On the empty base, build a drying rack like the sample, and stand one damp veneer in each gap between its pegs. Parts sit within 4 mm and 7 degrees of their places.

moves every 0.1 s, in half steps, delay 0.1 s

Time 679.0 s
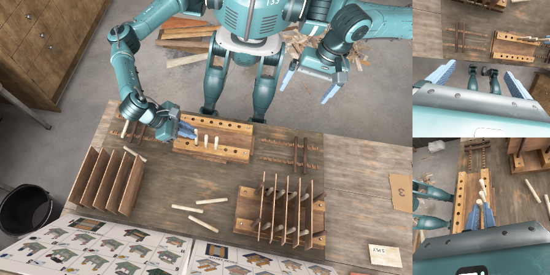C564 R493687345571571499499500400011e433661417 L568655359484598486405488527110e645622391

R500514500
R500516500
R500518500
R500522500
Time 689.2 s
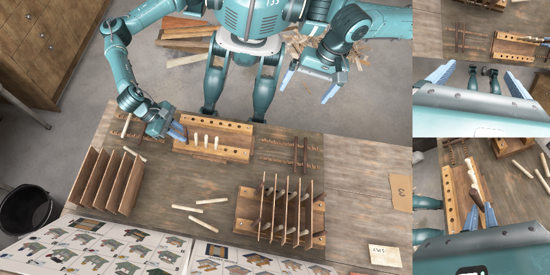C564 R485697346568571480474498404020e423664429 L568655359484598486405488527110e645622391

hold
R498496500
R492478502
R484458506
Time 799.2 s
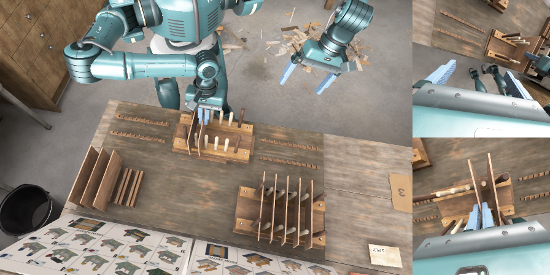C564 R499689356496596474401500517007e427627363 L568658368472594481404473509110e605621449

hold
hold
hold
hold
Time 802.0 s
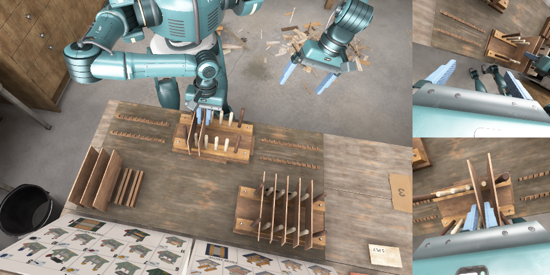C564 R499689356495596474401500517016e427627363 L568658368472594481404473509110e605621449

R498438498
R490434494
R465440477
R439452465
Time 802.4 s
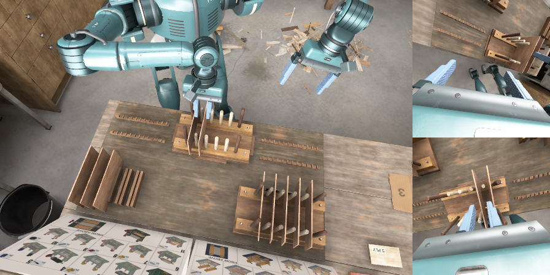C564 R497675355496596474401500517026e425622364 L568658368472594481404473509110e605621449

R419470454e424496516
R411484448
R407494446
R405500446
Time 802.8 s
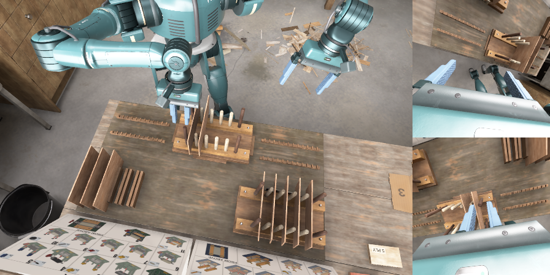C564 R480669345496596474401500517026e410622367 L568658368472594481404473509110e605621449

R405504448
R407508448
R409512446
R409516446e445522527
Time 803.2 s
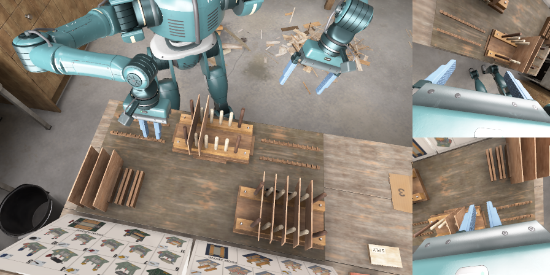C564 R460670333496596474401500517026e394628372 L568658368472594481404473509110e605621449

R409518448e449520529
R409522448500502500500e455522527
R411528450
R413534452
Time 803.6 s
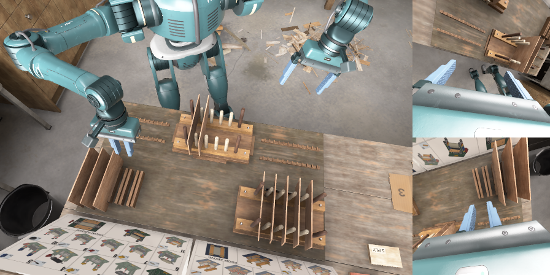C564 R441675321496597474402500518026e383633377 L568658368472594481404473509110e605621449

R419542454
R431548460
R453544473
R476536487
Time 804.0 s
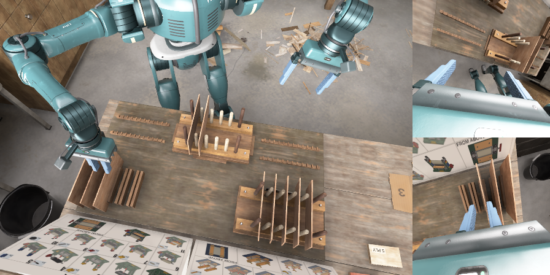C564 R425684312496597475402500518026e377639381 L568658368472594481404473509110e605621449

R490522496
hold
R500502500
hold
hold
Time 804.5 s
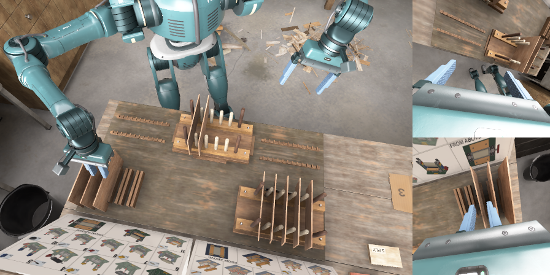C564 R423688311495597474402500518026e376641382 L568658368472594481404473509110e605621449

hold
R504520500500500500497
R508538500500498500497
R506542500
R502532498
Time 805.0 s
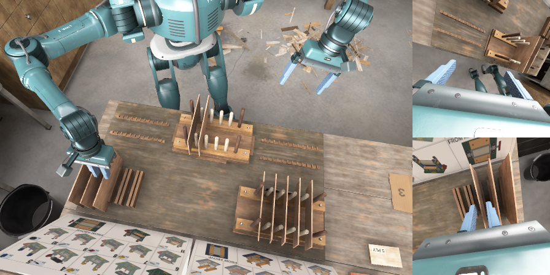C564 R424692311496597475402500517023e376642381 L568658368472594481404473509110e605621449

R498524500
R498516500500500500477
R500510500
hold
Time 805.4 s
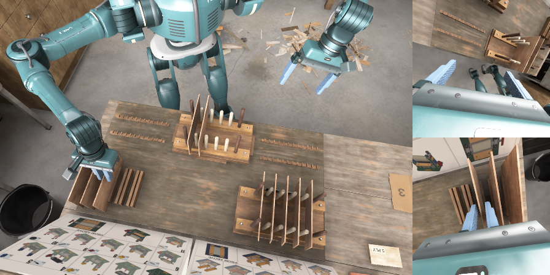C564 R424698311496597475401500517014e376644381 L568658368472594481404473509110e605621449

hold
hold
R500478500
R500454500
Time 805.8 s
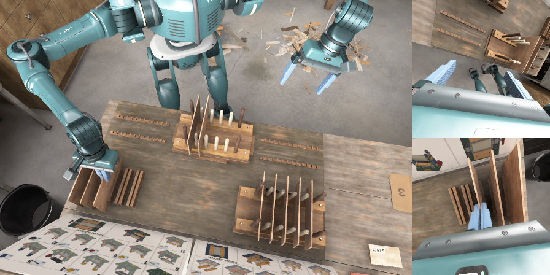C564 R424698311496597475401500517002e376644381 L568658368472594481404473509110e605621449

R502432500e504476500
R508422502e508470498
R524414511e514466494
R544412521
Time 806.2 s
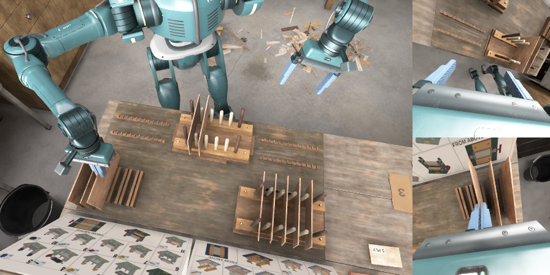C564 R425685311496597474401500517002e377639381 L568658368472594481404473509110e605621449

R561420529
R571430536
R579438540
R585446542
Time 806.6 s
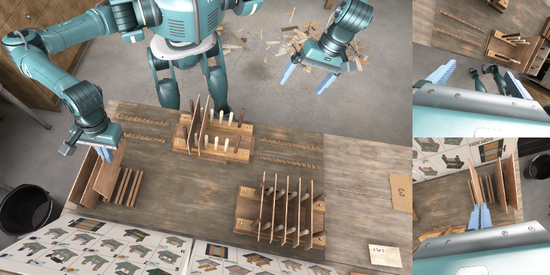C564 R436668317495596474401500517002e382632378 L568658368472594481404473509110e605621449

R587454542
R589458544e552460481
R591462546e554460483
R591466546e560464483
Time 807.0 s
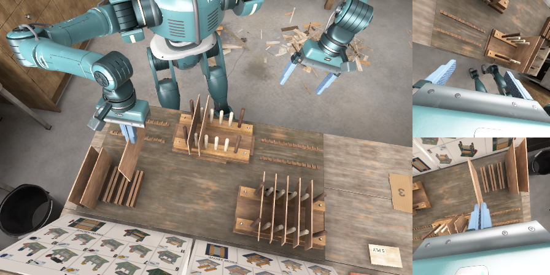C564 R454658327495596474402500517002e392625374 L568658367472594481404473509110e605621449

R593472546502500498500e564466485
R593478548
R595482548
R597488548
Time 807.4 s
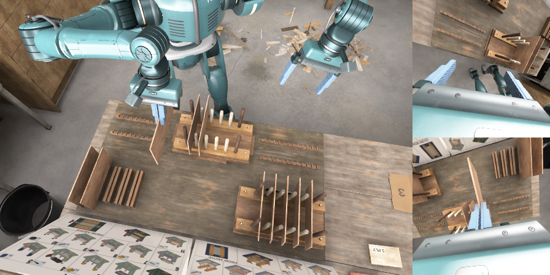C564 R474652337495597475402500517002e406617371 L568658368472594481404473508110e605621449

R595498548
R595508548
R591524546500502500500e578488498
R581544542e570498498
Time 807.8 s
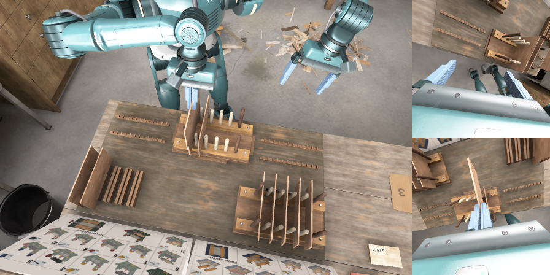C564 R494651348495597475402500517002e423613369 L568658368472594481404473509110e605621449

R555564529
R532578517
R512578506
R502574502
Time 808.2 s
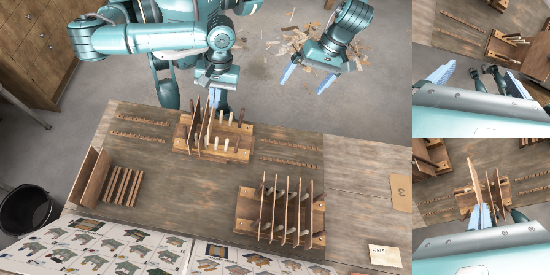C564 R507663355495597475402500518002e434615368 L568658368472594481404473509110e605621449

R498572500
R498570502
R500558502
R500544500
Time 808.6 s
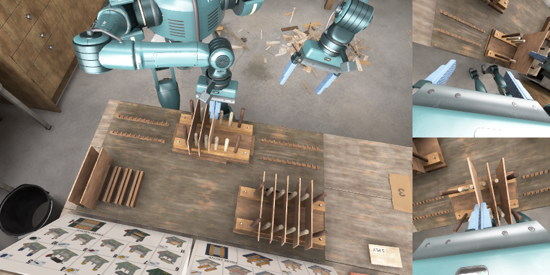C564 R507679355495597475402500518002e435622365 L568658368472594481404473509110e605621449

R500524500
R500510500
hold
hold
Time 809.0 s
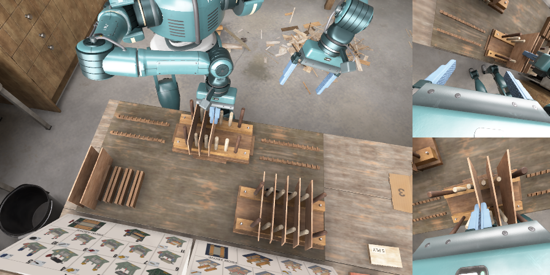C564 R507685355495597475402500518002e435625363 L568658368472594481404473509110e605621449

hold
R500510502498498500500e502496502
R502520502496496502500
R502520502
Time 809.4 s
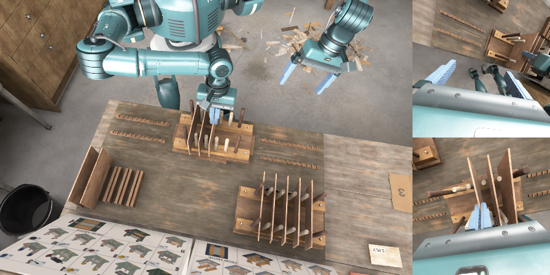C564 R507687355496596474401500517002e435625364 L568658368472594481404473508110e605621449

R500514500500500500510
R498508500500500500507
R500508500500500500500
R502500500
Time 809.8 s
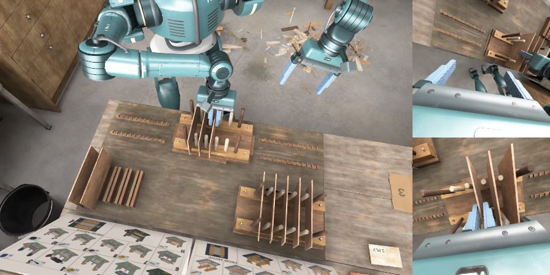C564 R508689355495596473401499516008e436626363 L568658368472594481404473509110e605621449

hold
hold
hold
hold
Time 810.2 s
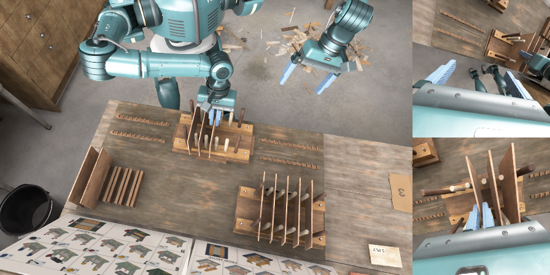C564 R508689355495596473401500517008e436626363 L568658368472594481404473509110e605621449

hold
hold
hold
hold
